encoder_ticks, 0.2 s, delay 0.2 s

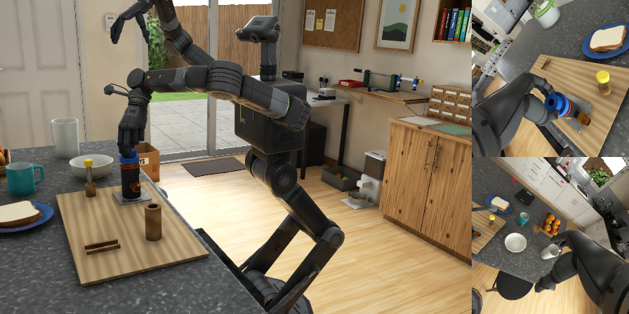R joints 133 33 -74 74 -92 108 -139, 466 -195 473, 0 0 -100, 100 0 0, 96, tips 15 -12 123, 21 106 124, 4 106 125, -13 107 122, -28 104 102. L joints 117 18 -112 81 83 -99 118, 556 150 166, 1 0 -100, -48 -88 0, 31, tips 14 -22 124, 24 -69 125, 7 -68 125, -10 -43 56, -22 -41 50. Torso joints 306. Base. Camera 776 1404 565, -40 -86 -31, -91 41 3
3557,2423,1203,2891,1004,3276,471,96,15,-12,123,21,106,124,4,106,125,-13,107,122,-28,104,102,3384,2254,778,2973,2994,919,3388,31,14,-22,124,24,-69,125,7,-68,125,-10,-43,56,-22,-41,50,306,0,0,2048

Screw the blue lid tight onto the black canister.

3557,2422,1203,2890,1003,3276,471,96,15,-12,123,21,106,124,4,106,125,-13,107,122,-28,104,102,3376,2253,776,2975,2989,924,3393,17,17,-51,115,22,-54,121,6,-55,120,-10,-43,55,-21,-41,51,306,0,0,2048
